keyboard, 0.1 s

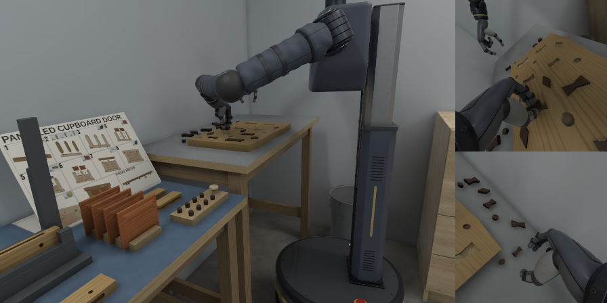R 106 160 1600, 0 100 0, -96 0 30, 50, tips 15 14 124, 23 80 125, 6 79 125, -10 40 66, -21 39 60. L -22 231 1245, 3 100 6, -50 6 -86, 8, tips 15 -35 123, 24 -58 125, 6 -58 124, -10 -43 56, -22 -42 51. Base. Camera 1133, -1 27 96, 100 5 0

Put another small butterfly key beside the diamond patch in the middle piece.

L> d1 x8
